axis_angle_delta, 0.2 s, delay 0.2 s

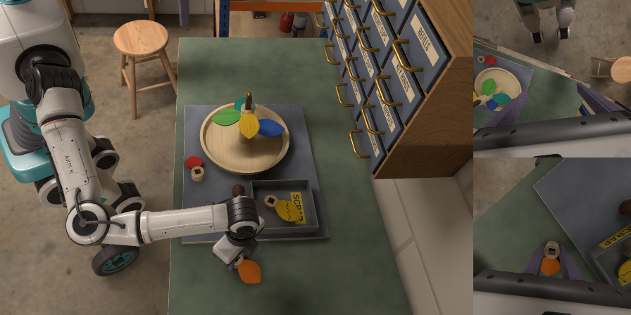R 259 -675 816, 0 0 -100, 96 27 0, 36. L 440 -28 1103, 0 0 -100, 0 100 0, 128. Camera 37 -935 1762, 34 46 -82, 84 -54 5

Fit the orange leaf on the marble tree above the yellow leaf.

right position: 1.3 1.8 3.0; rotation: -0.01 -0.03 1.00 2.9; gripper: 2.4
left position: 0.0 0.0 0.0
